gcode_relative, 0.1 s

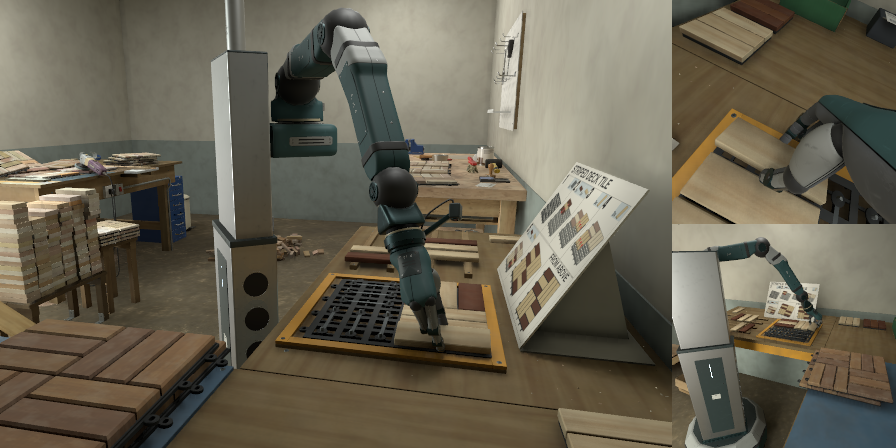R 64 -672 37, 41 -4 -91, -58 -78 -23, 26, tips 16 19 124, 14 74 125, 6 45 63. Base. Camera -356 -1254 366, 38 90 -22, 92 -39 0

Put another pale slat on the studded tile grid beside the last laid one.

G91 G1 X0.4 Y-0.2 Z-1.4 A0.0 B0.0 C0.0 S10.7
